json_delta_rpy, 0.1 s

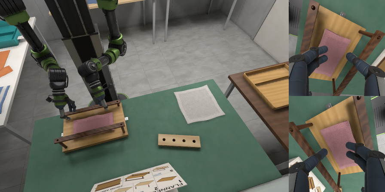R 438 -123 990, 15 1 -99, -94 30 -14, 40, tips 0 -29 145, 12 28 147, -12 28 147. L 438 71 991, 14 1 -99, 94 31 14, 40, tips 0 29 145, 12 -28 147, -12 -28 147. Base. Camera 1004 203 1773, -59 12 -80, 25 97 -4

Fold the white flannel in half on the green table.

{"right": {"position": {"x": -0.3, "y": 1.2, "z": 0.0}, "rotation": {"roll": 0.0, "pitch": 0.2, "yaw": 0.0}}, "left": {"position": {"x": -0.3, "y": 0.9, "z": 0.1}}, "base": {"forward": -0.8, "left": 13.1, "turn_left": 0.0}}
